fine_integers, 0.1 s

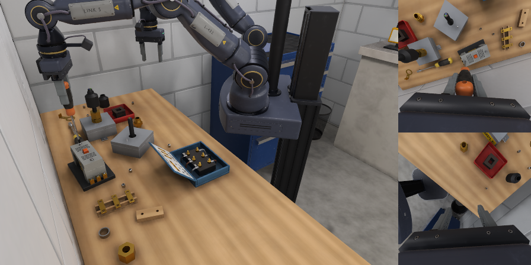R 481 0 1076, 0 0 -100, 100 0 0, 62. L 576 464 1097, 1 0 -100, -35 94 0, 32. Base. Camera 68 1092 1425, 16 -83 -53, -98 -19 0
48088,15,107648,22159,22236,-39,6167,57597,46429,109675,-5512,30867,-18,3220,0,0,0

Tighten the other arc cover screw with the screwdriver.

48094,21,107657,22137,22267,-57,6167,57487,46301,109179,2256,31289,-49,18,2,0,-3
